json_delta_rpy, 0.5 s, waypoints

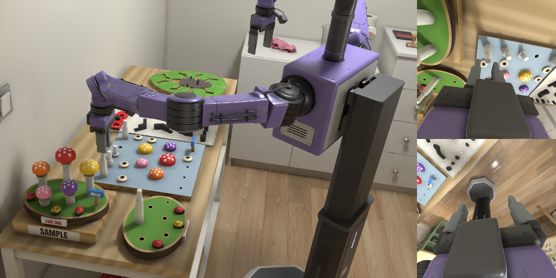R 397 -150 358, 0 0 -100, 0 -100 0, 94. L 543 487 142, -1 0 -100, 49 -87 -1, 27. Camera -463 1342 983, 49 -70 -52, -79 -61 8

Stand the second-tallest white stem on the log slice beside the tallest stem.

{"right": {"position": {"x": -0.8, "y": 0.4, "z": 0.3}}, "left": {"position": {"x": 5.7, "y": 0.2, "z": -39.5}, "rotation": {"roll": 0.1, "pitch": -0.5, "yaw": 0.0}}}
